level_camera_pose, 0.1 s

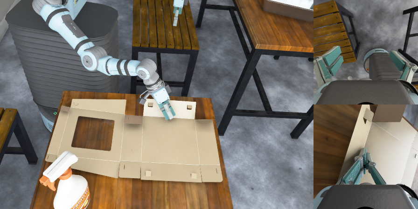R 139 876 732, 48 85 -21, 29 -38 -88, 0. L 188 834 1394, 0 100 0, -15 0 -99, 120. Camera 1610, 7 74 67, 100 -10 0
R535719433548585479529462412000 L547709598500600500485500401120

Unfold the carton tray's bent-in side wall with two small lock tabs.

R535722434547584473538454420000
